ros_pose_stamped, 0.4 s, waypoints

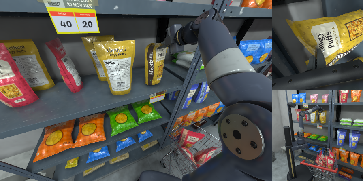R 584 170 1503, 65 62 -44, -31 -30 -90, 2. Base. Head 13 38. Camera 25 174 1616, 77 18 -61, 23 -97 0
pose: {position: {x: 0.5845, y: 0.1701, z: 1.5035}, orientation: {x: -0.780, y: 0.331, z: -0.210, w: 0.488}}
gripper: {position: 0.0019}
base: {forward: 0.0000, left: 0.0000, turn_left: 0.000}
head: {pan: 0.235, tilt: 0.657}

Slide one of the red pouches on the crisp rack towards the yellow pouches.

pose: {position: {x: 0.5841, y: 0.1702, z: 1.5064}, orientation: {x: -0.771, y: 0.328, z: -0.215, w: 0.502}}
gripper: {position: 0.0000}
base: {forward: -0.0001, left: 0.0000, turn_left: -0.001}
head: {pan: 0.232, tilt: 0.657}
